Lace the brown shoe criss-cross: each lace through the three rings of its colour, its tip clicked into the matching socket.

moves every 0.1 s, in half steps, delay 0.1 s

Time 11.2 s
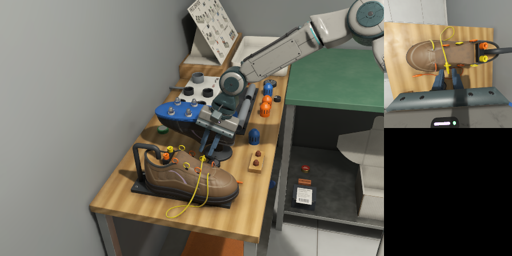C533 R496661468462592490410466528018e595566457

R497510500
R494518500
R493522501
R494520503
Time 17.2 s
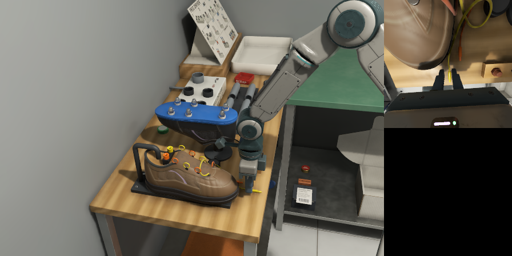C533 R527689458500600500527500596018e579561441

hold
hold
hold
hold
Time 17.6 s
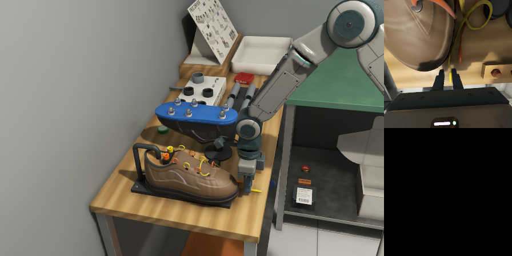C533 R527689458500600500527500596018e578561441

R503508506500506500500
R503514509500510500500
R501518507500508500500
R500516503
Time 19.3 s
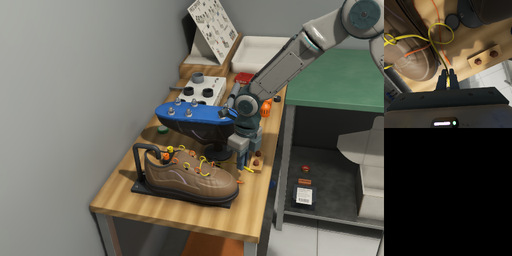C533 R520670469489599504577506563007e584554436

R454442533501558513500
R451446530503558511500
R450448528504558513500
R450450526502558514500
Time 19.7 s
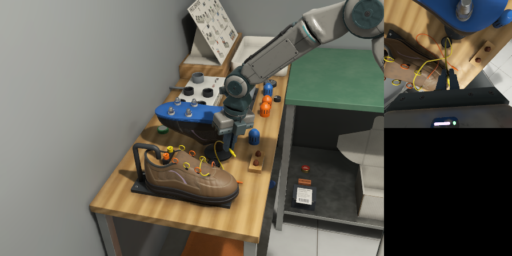C533 R509658476483598512596514525007e581552431

R453456520501558513500
R456470506501558513500
R459484489504558513500
R463496472504558513500
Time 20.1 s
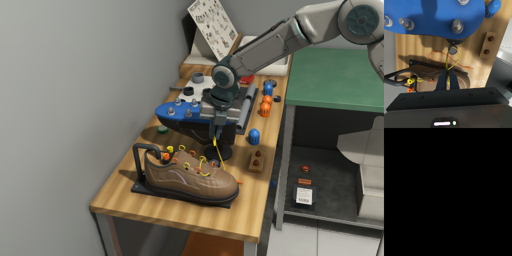C533 R501653476481596519597522487007e576552423

R464506462502558514500
R467514460501556513500
R470518460503550511500
R470522460503538509500
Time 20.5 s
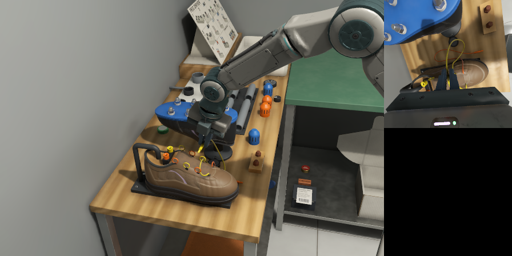C533 R493656467482594529579531448007e567553411

R473524465501524504500
R482516481500512503500
R494506494
hold
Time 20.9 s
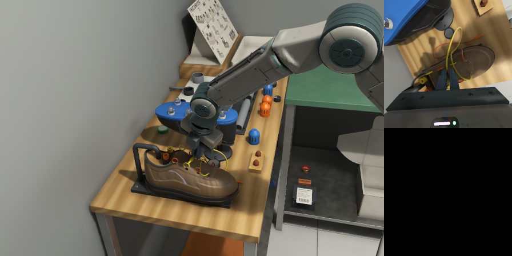C533 R490659463483594531574532441007e563556406

hold
hold
hold
hold
R493504498500494500500
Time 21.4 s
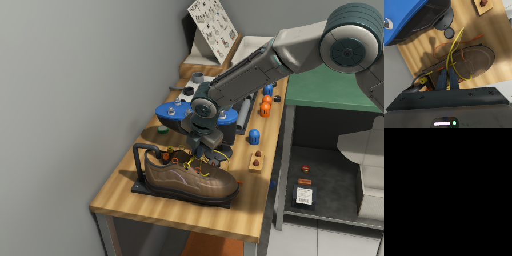C533 R490659463483594531574532441007e563556407

R486510497499488501500
R482510492497482503500
R483506488497476503500
R485504484496474504500
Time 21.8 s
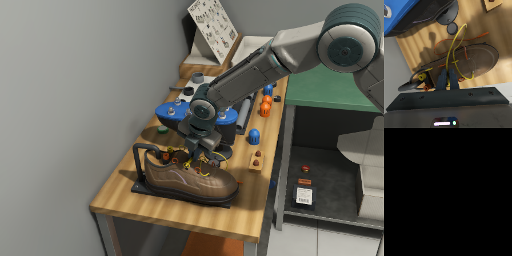C533 R486661461477594526582533453006e563557410

R486504483496474504500e515498530
R485506484497478503500e512500527
R485506487497482503500e505502520
R489504491e501502510
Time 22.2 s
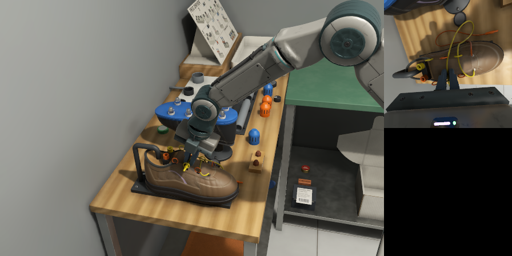C533 R483661458471594520587534465006e565556415

R494504494499496501512
R499504499
hold
hold
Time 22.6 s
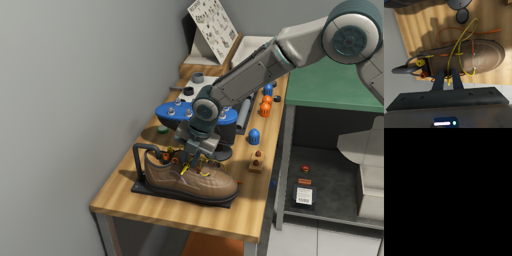C533 R483661457471594519588534466018e566556416

R499502501
R500492500
R503482497501500499500
R503480486507498499500
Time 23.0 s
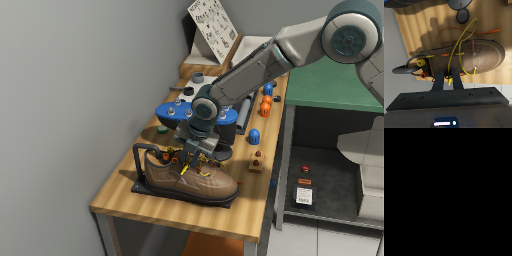C533 R483660457471594520588534466018e567555415

R499486473513498496500
R492492469516496493500
R491498473514496495500
R495500486509498497500
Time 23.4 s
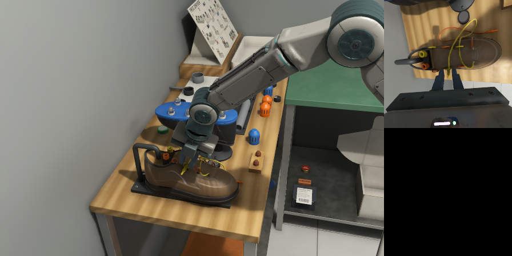C533 R482658451474592528590534472018e565554406

hold
hold
hold
R497510500
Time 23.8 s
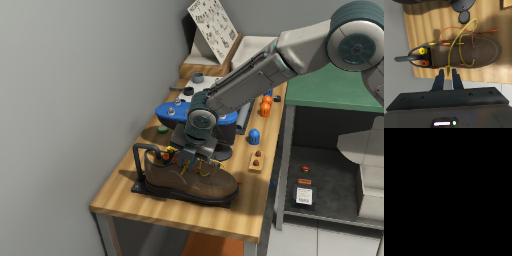C533 R482658451474592529590534473018e564554404

R494520500
R493526501
R493522501
R496512501
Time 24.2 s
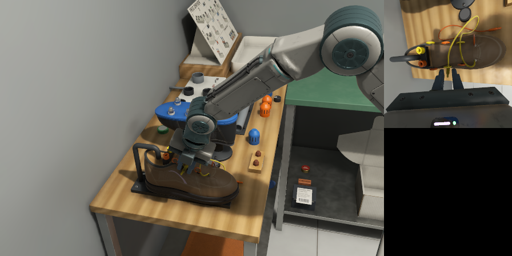C533 R481662451474592529590534473018e561557405

R499506501500500500482
hold
hold
hold
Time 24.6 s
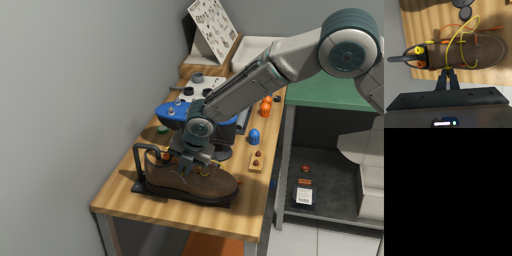C533 R481663451474592529590534473007e561558405

R500500497
R500498483499496499500
R505498468499490496500
R521504461499476493500
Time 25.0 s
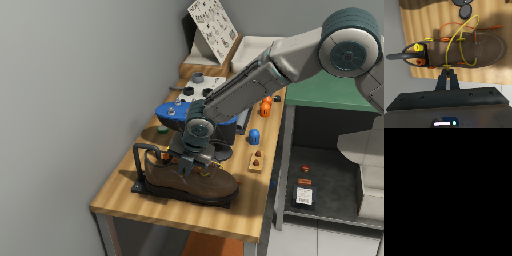C533 R481663448474592528591533476007e562557404

R541512461497464489500
R562516466496454484500
R576520469495448480500
R580522471495446480500
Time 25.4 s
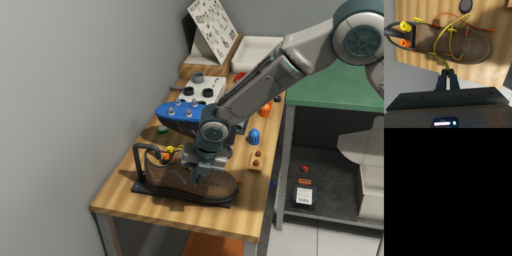C533 R493666440477596518597522507007e569552409

R580524468493448481500
R586526460495454483500
R593528453496458484500
R598530446498460486500
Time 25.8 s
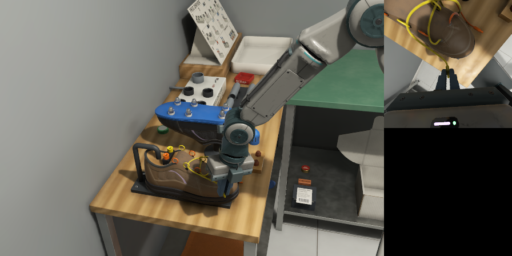C533 R512672432484598508591511540007e577547413

R599532442496462487500
R601532440496464487500e524486502
R596530442496464487500
R579526453496468487500
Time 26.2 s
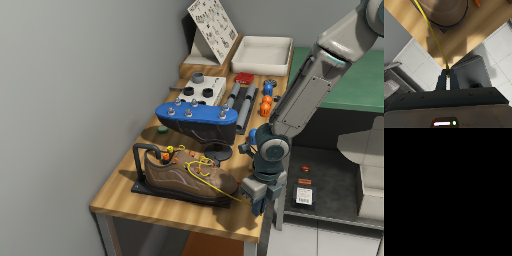C533 R536679418493600502574504567007e582544413

R557524468497474489500
R519522493499482493500
R480522519499488496500
R447524542499492496500
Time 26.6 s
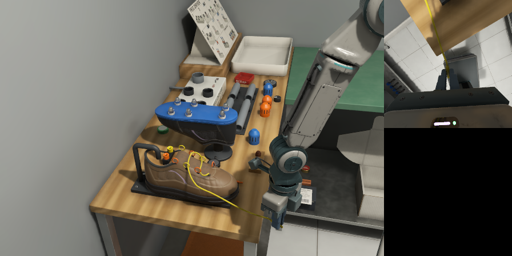C533 R538684417497600501566501575007e579546415

R428528555499492496500
R426526556500490497500
R436524549500492497500
R458522531
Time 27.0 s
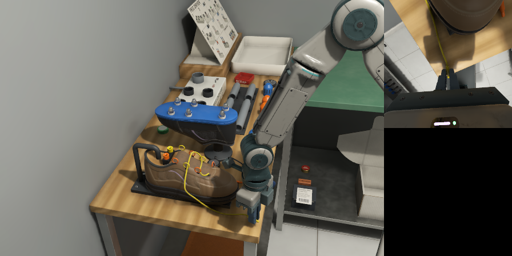C533 R524689428500600500561500579007e570556425

R478520518500498500500
R491510508
R499504501501500501511
R500500500
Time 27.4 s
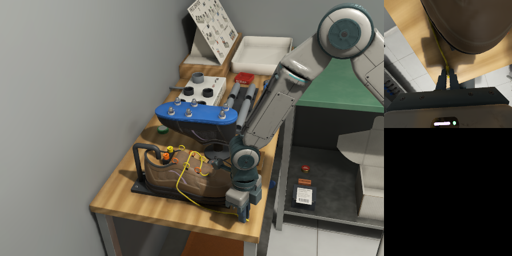C533 R521692430500600500560500580018e568560427

hold
hold
hold
hold
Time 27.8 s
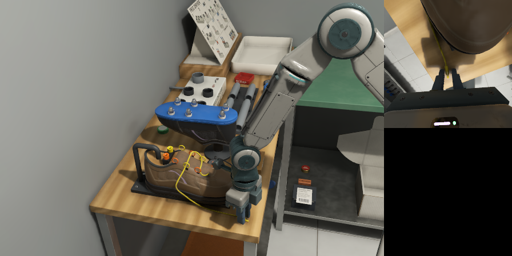C533 R521692430500600500560500580018e568559426

hold
hold
R501482501
R503464509501496501496
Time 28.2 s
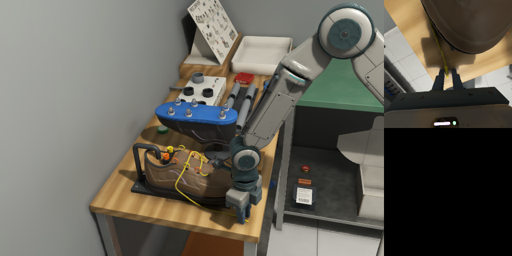C533 R521691430500600500560500580018e569559426

R512462533503486509500
R521470560505478514500
R526482580507476516500
R526492586507476513500e550494547
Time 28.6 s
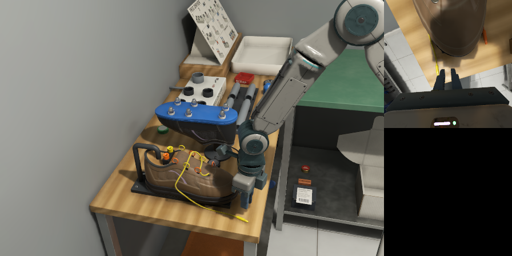C533 R524684442491600503549501587014e579553430

R523498588507478513500e548504554
R518502588507480513500e544510555
R495508582505482511500
R470514573505484511500
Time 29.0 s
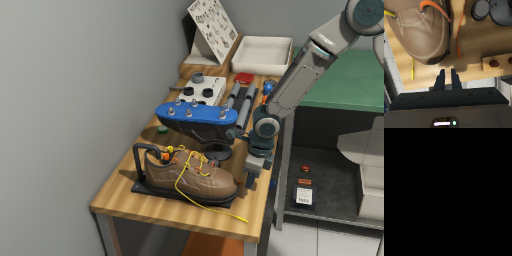C533 R526685463480598506533501594014e588556443

R458516554504488507500
R461512532504492504500
R476506512
R491502503
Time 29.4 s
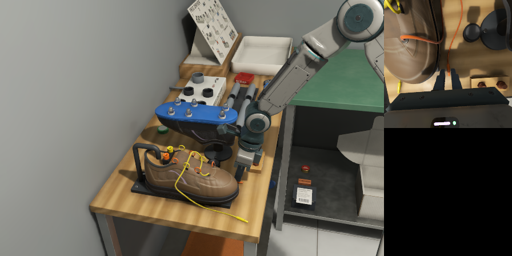C533 R519687469477597507528500596014e586562448

hold
hold
R500500500
hold
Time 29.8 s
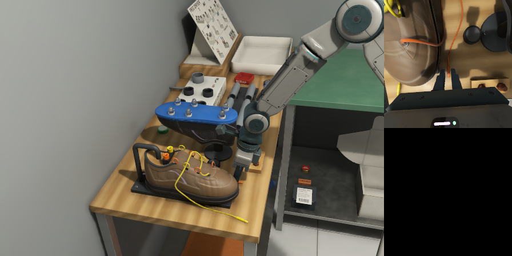C533 R519687469477597507528500596014e586562448

hold
hold
hold
hold
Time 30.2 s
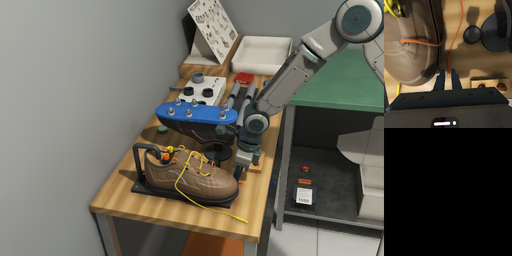C533 R519687469477597507528500596014e586562448

R499510501
R497522503
R497524503
R499520501
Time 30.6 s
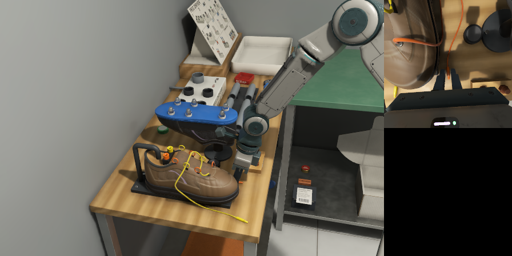C533 R519691469477597507528500596014e584564449

R500510500
R500504500500500500486
hold
hold
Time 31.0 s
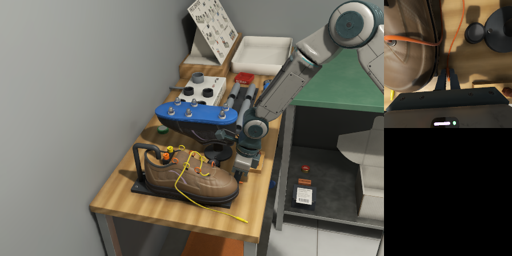C533 R519692469477597507528500596007e583565449

hold
R503500500499498499500
R514496498497496494500
R528494495496494487500
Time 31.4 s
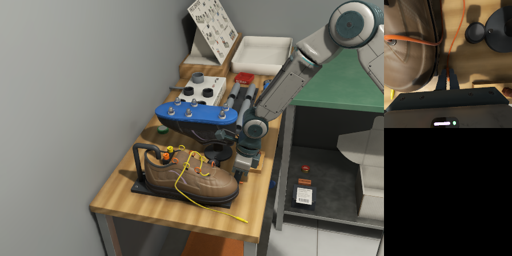C533 R520692469478597506527500596007e584565450

R537494492495488474500
R540498493492482466500
R534504492494486473500
R526508495498492486500
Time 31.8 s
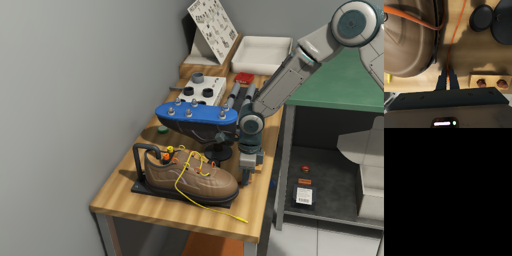C533 R528692467497600500517500599007e585566452

R513506496
R507506499500500497511
R504506499
R500502500499500499500
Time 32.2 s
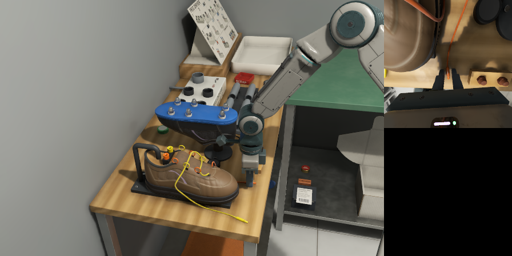C533 R530692467500600500516500599018e584566452

hold
hold
R492494500
R483488502
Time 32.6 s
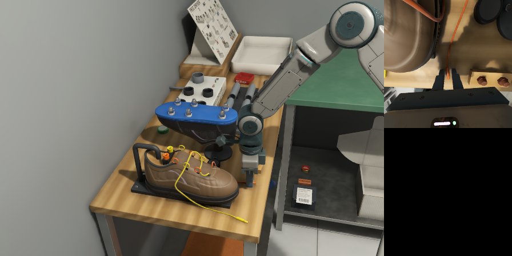C533 R528691467500600500516500599018e584567452

R479486504
R479488504
R487492501
hold
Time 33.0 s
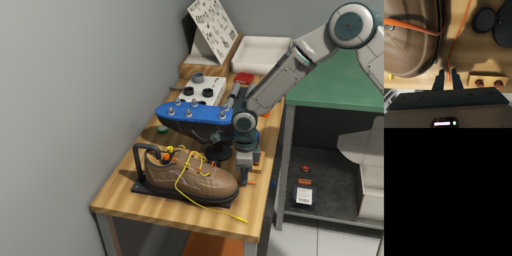C533 R525689468500600500516500599018e583567451

hold
hold
R500508500500498500500
R500514500500496500500
R499518501500496500500
